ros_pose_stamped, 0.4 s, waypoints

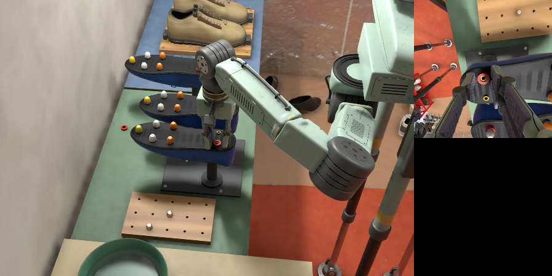R 553 95 949, -3 0 -100, 99 -11 -3, 27. Base. Camera 467 1027 1869, 9 -71 -70, -99 -12 0
pose: {position: {x: 0.5526, y: 0.0952, z: 0.9490}, orientation: {x: -0.745, y: -0.667, z: 0.012, w: 0.010}}
gripper: {position: 0.0269}
base: {forward: 0.0000, left: 0.0000, turn_left: 0.000}

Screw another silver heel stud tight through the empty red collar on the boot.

pose: {position: {x: 0.5662, y: 0.1075, z: 1.0458}, orientation: {x: -0.638, y: -0.770, z: 0.009, w: 0.008}}
gripper: {position: 0.0302}
base: {forward: -0.0001, left: 0.0001, turn_left: 0.000}
